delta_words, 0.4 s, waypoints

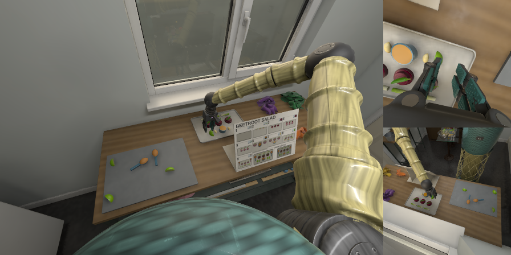R 112 737 664, 0 100 0, -96 -1 -29, 36. Base. Head -15 48. Camera 821, 0 74 67, 100 0 0

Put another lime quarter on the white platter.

R left 114 up 13 near 42 ccw 2 tipright 1 open 7 B500500500
